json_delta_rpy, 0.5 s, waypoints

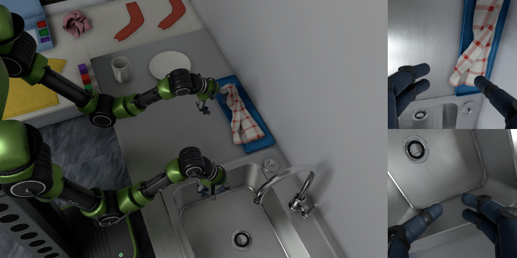R 583 -272 92, 1 0 -100, -96 29 -1, 24, tips 0 -21 146, 12 20 146, -12 20 147. L 713 36 167, 31 0 -95, 95 1 31, 58, tips 0 38 145, 12 -37 147, -12 -37 146. Base. Camera 335 -793 1334, 18 53 -83, 94 -34 -1

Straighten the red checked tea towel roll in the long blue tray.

{"right": {"position": {"x": 23.4, "y": 26.6, "z": -2.0}, "rotation": {"roll": 0.3, "pitch": 0.2, "yaw": 0.5}, "grip": 0.25, "thumb": {"thumb_x": 0.0, "thumb_y": -4.0, "thumb_z": 0.0}, "index": {"index_x": 0.0, "index_y": 3.0, "index_z": 0.0}, "middle": {"middle_x": 0.0, "middle_y": 4.0, "middle_z": 0.0}}, "left": {"position": {"x": -6.2, "y": 19.3, "z": 2.4}, "rotation": {"roll": 0.5, "pitch": 0.6, "yaw": 0.0}, "thumb": {"thumb_x": 0.0, "thumb_y": -0.1, "thumb_z": 0.0}, "index": {"index_x": 0.0, "index_y": -0.8, "index_z": 0.4}, "middle": {"middle_x": 0.0, "middle_y": -0.1, "middle_z": -0.1}}, "base": {"forward": 0.0, "left": 0.1, "turn_left": 0.0}}
